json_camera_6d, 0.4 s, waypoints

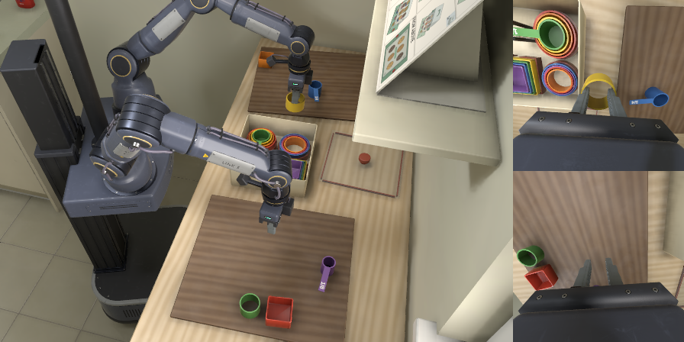R 46 140 1222, 0 65 76, 33 -72 61, 26. L 130 -237 1526, -1 65 76, 21 -75 63, 33. Base. Camera 1143, 0 -65 -76
{"right": {"position": [0.046, 0.140, 1.222], "rotation": [-0.942, -0.257, 0.214, 0.335, -0.719, 0.609], "gripper": 0.026}, "left": {"position": [0.130, -0.237, 1.526], "rotation": [-0.978, -0.161, 0.129, 0.207, -0.747, 0.632], "gripper": 0.033}, "base": [0.000, 0.000, 0.000]}

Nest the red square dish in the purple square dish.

{"right": {"position": [0.054, 0.213, 1.159], "rotation": [-0.970, -0.186, 0.157, 0.243, -0.739, 0.629], "gripper": 0.026}, "left": {"position": [0.128, -0.192, 1.488], "rotation": [-0.977, -0.162, 0.142, 0.215, -0.741, 0.636], "gripper": 0.036}, "base": [0.000, 0.000, 0.000]}
